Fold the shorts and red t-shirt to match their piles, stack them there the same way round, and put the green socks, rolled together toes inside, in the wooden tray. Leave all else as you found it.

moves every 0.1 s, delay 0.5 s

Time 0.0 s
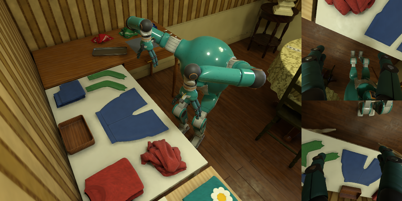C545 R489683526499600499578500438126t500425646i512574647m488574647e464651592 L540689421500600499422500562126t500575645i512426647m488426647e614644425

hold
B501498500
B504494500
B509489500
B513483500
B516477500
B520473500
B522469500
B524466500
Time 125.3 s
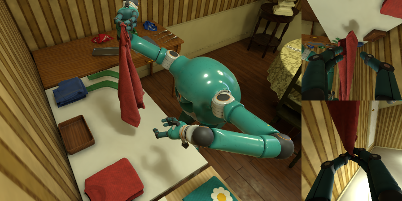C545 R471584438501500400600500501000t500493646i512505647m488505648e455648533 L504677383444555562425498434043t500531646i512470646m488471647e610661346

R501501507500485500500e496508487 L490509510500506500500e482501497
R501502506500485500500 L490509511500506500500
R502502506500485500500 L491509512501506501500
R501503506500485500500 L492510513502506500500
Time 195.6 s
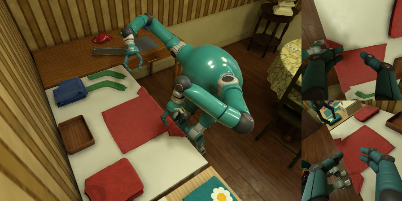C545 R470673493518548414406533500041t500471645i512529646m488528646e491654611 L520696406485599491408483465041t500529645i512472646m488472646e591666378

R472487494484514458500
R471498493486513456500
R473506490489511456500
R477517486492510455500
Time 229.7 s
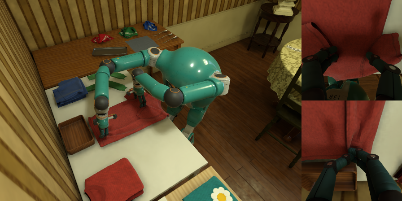C545 R426731413485598491552500415000t500502643i512497644m488499645e431674493 L476734482497600506448493585070t500544645i512457646m488457646e523667419

hold
hold
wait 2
Rt500490505i500508504m500507503
Rt500488505i500509504m500508503
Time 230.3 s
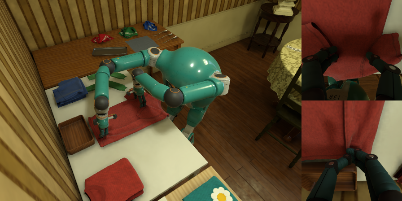C545 R426731413485598491552500415000t500505642i512495643m488497644e431674493 L476734482497600506448493585070t500544645i512457646m488457646e523667419

Ri500508503
Rt500491503
Rt500491503i500508502m500507502
hold
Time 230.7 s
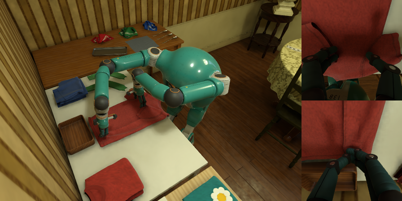C545 R426731413485598491552500415000t500506641i512495643m488496644e431674493 L476734482497600506448493585070t500544645i512457646m488457646e523667419

Rt500491503
Rt500490503i500509504m500508503
Rt500491503i500508504m500507503
hold
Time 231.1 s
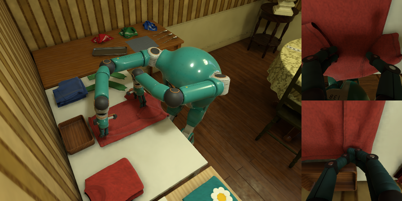C545 R426731413485598491552500415000t500503642i512497644m488498644e431674493 L476734482497600506448493585070t500544645i512457646m488457646e523667419

Rt500492503
hold
Ri500509504
Rt500492502m500508503
hold
Rt500492502m500509504
R500497500t500491503i500511505m500510505 L500497499499500500500t500494500i500506500m500506500
R501487501500500499500t500484504i500518506m500517506 L501487499498500500500t500488500i500512500m500512500
R501476504501500498500t500475504i500525506m500525506 L503477496497500499500t500488500i500512500m500512500
R501472510502498497500t500470504i500531506m500527505 L507471487496498497500t500488500i500512500m500512500
R501475515502496497500t500471504i500529506 L511471478496496497500t500495500i500504500m500504500
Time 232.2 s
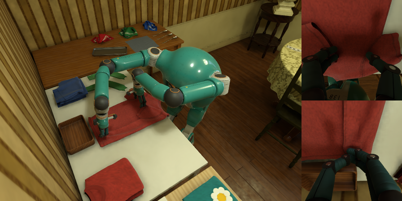C545 R426731413485598491552500415000t500501640i512496642m488497643e431674493 L476734482497600506448493585070t500544645i512457646m488457646e523667419

R502485518502495498500t500487501i500515501m500513500 L515480469498495498500t500491498i500507499m500507499
R501493519502494498500t500497501i500505500m500506500 L517489461499494499500t500496500i500504500m500504500
R501497519503495498500t500501501 L518493458500494500500t500496500i500504500m500505500
R501498519502495498500t500502501i500499500m500500499e494495516 L517495459500495500500t500498500i500502500
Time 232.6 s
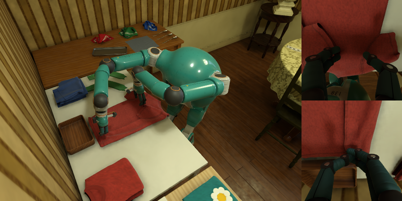C545 R427724415487599492552500415000t500491641i512505645m488508646e431671495 L477727480498600503448496585049t500533645i512468646m488468647e524661419

R502498519502495498500t500502500i500499499 L516496458500496499500t500486496i500511497m500511497
R503498519502495499500t500502500i500498499m500499499 L515496458500495499500t500500501i500500501m500501500e531498475
R505500518502494498500t500502501m500499500 L514497457500494500500i500500501e531497478
R507500517502493498500 L511497456499493501500
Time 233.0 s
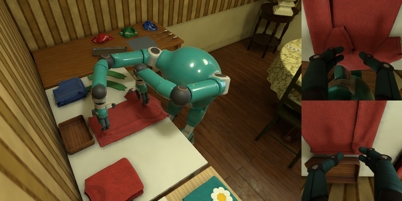C545 R427718422491599494559500419038t500471644i512526648m488526648e428669501 L483720465500600500441500581034t500525645i512474646m488474646e534657407

R508500516501493498500m500499500 L507498456498493501500
R509500516501493498500t500501500 L504499456498493501500
R510500515502493498500i500499500 L501499455498493501500
R511500515502493499500t500501500m500499499 L498499455498493501500
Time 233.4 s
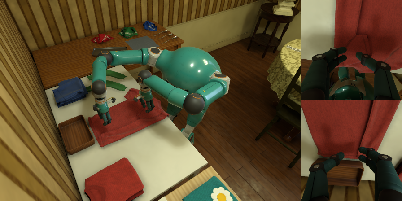C545 R429717431493600496565501424034t500473644i512525647m488525647e426667508 L490718447500600500435500576023t500520644i512479646m488480645e548657396

R512500515501493499500 L495499456498493501500
R513500515501493498500m500499500 L493499456498493501500
R516500515502492498500 L489499457498492502500
R520500515502492498500 L484499458497491502500e498500501
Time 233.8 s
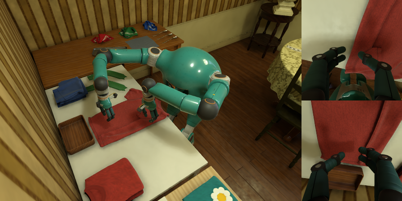C545 R432717438496600497573501431032t500475645i512524647m488524647e424667514 L492717427498600498427500569030t500524646i512477647m488477646e559658389

R524500514501491498500 L479500461496491501500
R526501513500490499500e500497504 L475500463495491501500
R529502511500490500500e501494501 L472502465495490501500
R532502509500490500500 L470503467495490502500
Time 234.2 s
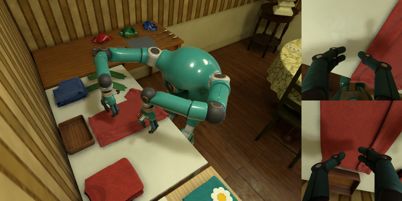C545 R438717444498600499580501440031t500476645i512523647m488523646e423667518 L490716408497600495420500561030t500524646i512477647m488477646e563660387

R534503508501490499500 L468504469495490502500
R533503506501491499500 L469504472495491501500
R527503503500493500500 L473504480496493501500
R519502501500496500500 L480502487497495501500
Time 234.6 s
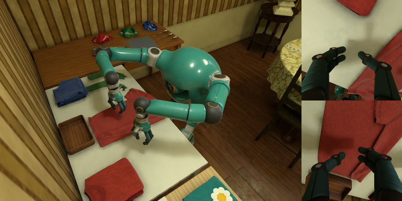C545 R449718450500600500588500452031t500476645i512523647m488523647e423666520 L480716391496599490413502549030t500524646i512477647m488477646e556661390

R510500501500498499500 L490501494498498501500
hold
R500500500
hold
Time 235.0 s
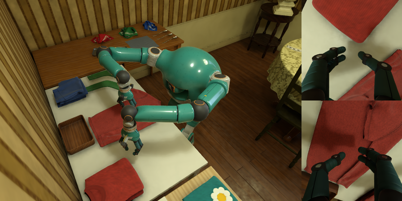C545 R463719453500600500593500464031t500476645i512523647m488523647e424666516 L467718378497599483407503536030t500524646i512477647m488477646e542664397

B500500499
B500502492
B500504480
B500507467
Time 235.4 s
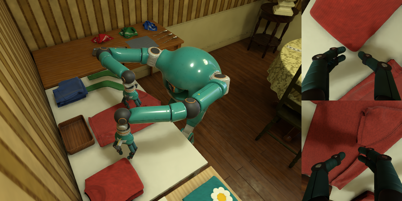C545 R467719453500600500594500467031t500476645i512523647m488523647e424666515 L464719376497598481406503533030t500524646i512477647m488477646e539665400

B501509456
B501512446
B501514437
L500500500 B501515431
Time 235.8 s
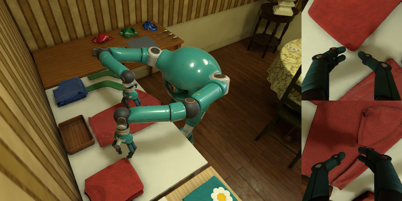C545 R465719455500600500594500465031t500476645i512523647m488523647e425666518 L460719378496598481407503535030t500524646i512477647m488477646e537665400

B501515427
B502516423
B502516423
B502516425
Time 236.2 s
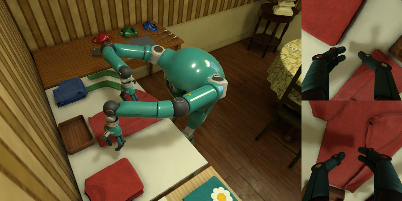C545 R461719468500600500587500450031t500476645i512523647m488523647e430666536 L443719392493598482413503550030t500524646i512477647m488477646e522665402

B501515429
B501514435
B501512442
B501510451
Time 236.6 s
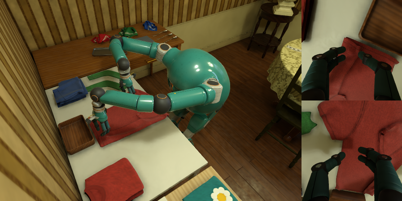C545 R457719487500600500573500432031t500476645i512523647m488523647e443666561 L423719417490598484427503568030t500524646i512477647m488477646e502665409

B500508462
B500505475
B500503488
hold
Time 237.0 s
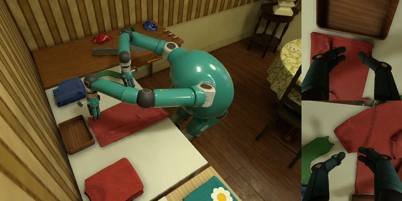C545 R458719504500600500558500419031t500476645i512523647m488523647e458666579 L411719442486598486442503581030t500524646i512477647m488477646e486665418

hold
hold
hold
R501508500 L499509498
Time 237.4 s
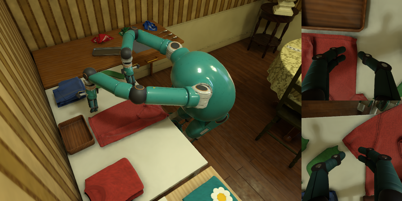C545 R459719511500600500551500414031t500476645i512523647m488523647e466666586 L407719454485598487449503586030t500524646i512477647m488477646e480665423

R502516499 L499518495499500500500
R502520500499500499500 L499523493
R502519500 L498522494499499499500
R503519500499500500500 L498521495
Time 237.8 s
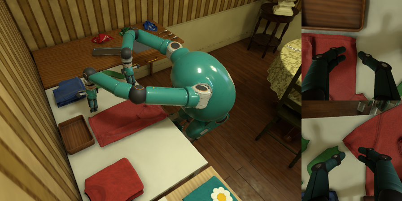C545 R459719511500600500551500414031t500476645i512523647m488523647e466666585 L407719454485598488449503586030t500524646i512477647m488477646e480665423

R503519500 L499521495
R501514500 L499516496
R500509499 L499511498
R500508499 L499507500
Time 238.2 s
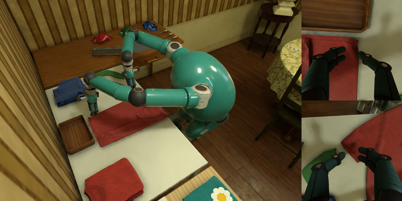C545 R460727511501600499551499414031t500476645i512523647m488523647e465670586 L406727451486598486448504585030t500524646i512477647m488477646e480669422

R500508500 L500507500
R500507500 L500508500
R500507500 L499508499
hold
